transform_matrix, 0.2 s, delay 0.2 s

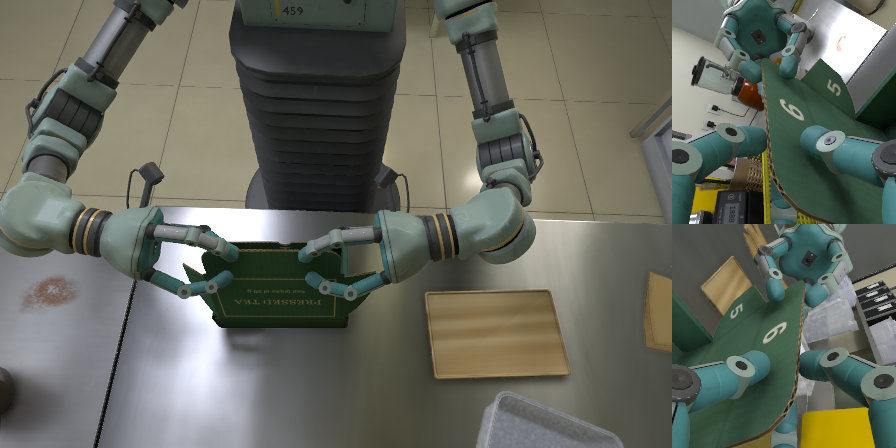R 572 -93 233, 10 97 -20, 84 3 54, 23, tips 0 -19 147, 16 9 147, -18 10 147. L 567 21 232, 17 -96 -20, -84 -3 -54, 25, tips 0 21 146, 17 -10 146, -17 -10 147. Base. Camera 791 48 789, -45 0 -89, -4 100 2
right matrix: -0.534 0.840 0.097 0.572 0.222 0.028 0.975 -0.093 0.816 0.542 -0.201 0.233; gripper: 0.023; thumb: 0.000 -0.019 0.147; index: 0.016 0.009 0.147; middle: -0.018 0.010 0.147
left matrix: -0.515 -0.840 0.169 0.567 -0.260 -0.035 -0.965 0.021 0.816 -0.541 -0.201 0.232; gripper: 0.025; thumb: 0.000 0.021 0.146; index: 0.017 -0.010 0.146; middle: -0.017 -0.010 0.147
base: 0.000 0.000 0.000

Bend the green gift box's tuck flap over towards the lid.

right matrix: -0.665 0.736 0.130 0.569 0.223 0.029 0.974 -0.095 0.713 0.677 -0.183 0.230; gripper: 0.000; thumb: 0.000 -0.012 0.147; index: 0.007 0.005 0.146; middle: -0.011 0.006 0.147
left matrix: -0.644 -0.738 0.201 0.564 -0.267 -0.030 -0.963 0.022 0.717 -0.674 -0.178 0.228; gripper: 0.010; thumb: 0.000 0.014 0.146; index: 0.011 -0.006 0.146; middle: -0.009 -0.006 0.147
